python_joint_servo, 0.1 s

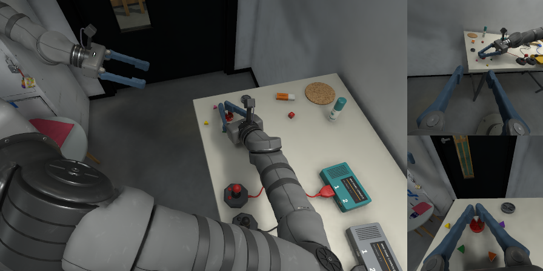R joints 35 60 -68 99 -29 18 -106, 550 -181 27, 53 78 -34, 83 -56 0, 4. L joints 95 56 -130 132 -25 -22 -68, 454 56 144, 46 -79 -41, -87 -50 0, 60. Camera 57 -454 727, 44 33 -84, 53 -84 -5
right.servo_j([0.613, 1.054, -1.192, 1.727, -0.511, 0.305, -1.852])
right.gripper.move(0.004)
left.servo_j([1.650, 0.980, -2.265, 2.296, -0.443, -0.380, -1.193])
left.gripper.move(0.060)

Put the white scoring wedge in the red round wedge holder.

right.servo_j([0.605, 1.047, -1.187, 1.718, -0.512, 0.310, -1.861])
right.gripper.move(0.000)
